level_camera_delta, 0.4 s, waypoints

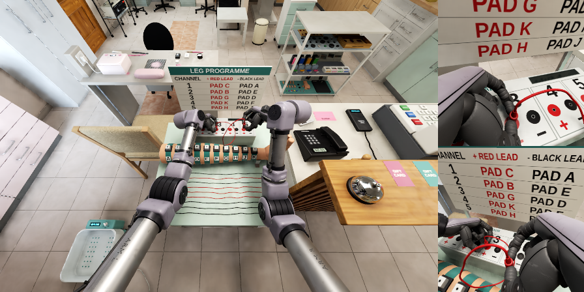R 108 506 393, -58 80 -16, -4 16 99, 1, tips 15 35 109, 22 56 110, 5 46 62, -12 43 55, -28 40 50. L -14 652 489, 61 78 -16, -6 -15 -99, 0, tips 15 -35 108, 22 -56 109, 5 -45 63, -12 -42 56, -28 -39 51. Base. Head 0 60. Camera 1579, 0 87 50, 100 0 0

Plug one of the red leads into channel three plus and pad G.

R490506504501492502499t503509496i499490493m500499501r500500501l500500500 L500503495499500500501t500501500i500499500m500500500r500500500l500500500 B500500500 E501500
